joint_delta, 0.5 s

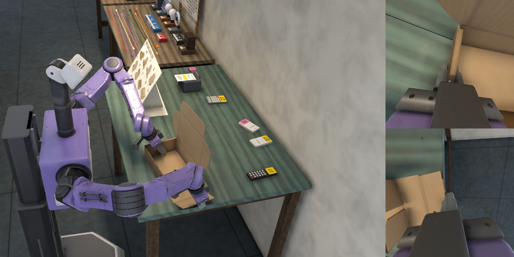R joints 133 45 39 107 -57 -59 49, 550 -218 33, 29 12 -95, 25 -97 -5, 0. L joints 123 46 56 133 -84 -87 128, 452 164 22, 46 13 -88, 25 -97 -1, 14. Torso joints 600. Base. Camera 177 -1279 1229, 23 78 -59, 97 -23 7

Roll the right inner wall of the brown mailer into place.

R542455533514563465542501 L491498491502472503512497 B500500500
